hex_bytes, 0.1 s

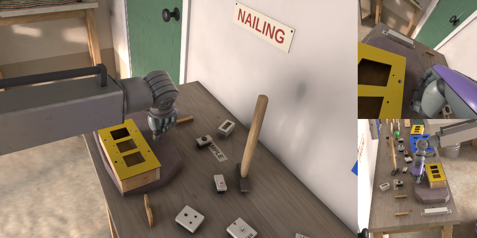R -42 549 615, 0 99 -14, 3 14 99, 0, tips 18 35 104, 19 60 104, 6 36 87, -9 31 79, -18 32 70. Base. Camera 601, 2 62 79, 100 -3 0

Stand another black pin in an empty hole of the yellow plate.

7FC7FE8068047F77ABFFF800800800800800800800800800800800800800800800800800800
